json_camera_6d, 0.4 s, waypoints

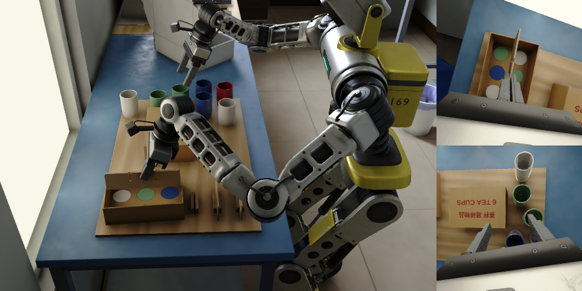R -107 -219 1414, -42 78 46, -28 -59 76, 77. L -183 72 1131, -43 74 51, -11 -60 79, 1. Base. Camera 860, 1 -79 -61
{"right": {"position": [-0.107, -0.219, 1.414], "rotation": [-0.862, -0.188, -0.470, -0.283, -0.591, 0.756], "gripper": 0.077}, "left": {"position": [-0.183, 0.072, 1.131], "rotation": [-0.895, -0.289, -0.341, -0.106, -0.603, 0.791], "gripper": 0.001}, "base": [0.000, 0.000, 0.000]}

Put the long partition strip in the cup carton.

{"right": {"position": [-0.108, -0.218, 1.414], "rotation": [-0.862, -0.189, -0.470, -0.283, -0.591, 0.756], "gripper": 0.077}, "left": {"position": [-0.183, 0.101, 1.155], "rotation": [-0.894, -0.290, -0.341, -0.106, -0.603, 0.791], "gripper": 0.000}, "base": [0.000, 0.000, 0.000]}
